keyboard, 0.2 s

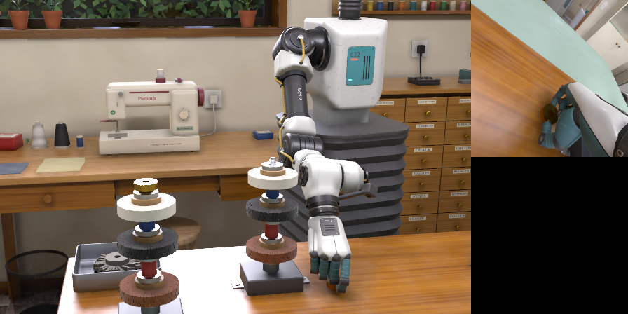R 195 549 1095, 0 100 0, 9 0 -100, 19, tips 17 23 106, 17 70 107, 6 44 67, -9 40 59, -21 40 53. Base. Camera 551, 0 25 97, 100 0 0

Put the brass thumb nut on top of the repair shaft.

> r7 x15 middle 0 0 -2 ring 0 1 -1 little 0 1 -1
